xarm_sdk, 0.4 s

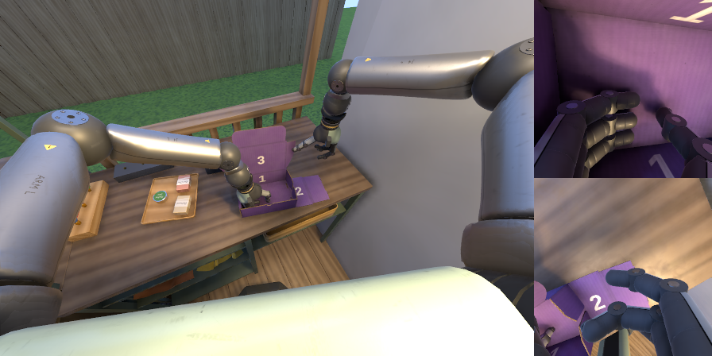R 603 -287 146, 8 -6 -100, -24 -97 4, 65, tips 0 -104 125, 23 -7 135, 0 -22 98, -23 -7 135. L 488 -13 9, 9 -21 -97, 7 -97 22, 22, tips 0 47 146, 23 7 135, 0 7 134, -23 7 136. Base. Head -7 53. Camera 126 -10 658, 60 -7 -80, -12 -99 0
right.set_servo_cartesian([603.3, -286.5, 145.7, 177.5, -5.2, -13.5])
right.set_gripper_position(436)
right.move_thumb(0.0, -104.1, 125.2)
right.move_index(23.0, -7.1, 134.9)
right.move_middle(0.0, -21.8, 97.7)
right.move_ring(-23.0, -6.9, 134.9)
left.set_servo_cartesian([487.8, -12.9, 8.9, 167.2, -4.0, 5.3])
left.set_gripper_position(148)
left.move_thumb(0.0, 46.6, 146.5)
left.move_index(23.0, 6.8, 134.7)
left.move_middle(0.0, 7.0, 134.2)
left.move_ring(-23.0, 6.5, 136.0)
base.move(0.0, 0.0, 0.0)
head.move(-7.2, 53.0)

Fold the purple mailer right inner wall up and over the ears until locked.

right.set_servo_cartesian([601.1, -287.4, 144.9, 177.6, -5.1, -13.6])
right.set_gripper_position(393)
right.move_thumb(0.0, -94.1, 134.1)
right.move_index(23.0, -7.0, 135.4)
right.move_middle(0.0, -21.6, 97.7)
right.move_ring(-23.0, -6.9, 135.5)
left.set_servo_cartesian([487.7, -10.1, -3.0, 169.8, -4.1, 5.5])
left.set_gripper_position(47)
left.move_thumb(0.0, 39.4, 147.4)
left.move_index(23.0, 7.0, 134.5)
left.move_middle(0.0, 7.6, 133.6)
left.move_ring(-23.0, 4.1, 138.2)
base.move(0.0, 0.1, 0.0)
head.move(-7.3, 53.1)
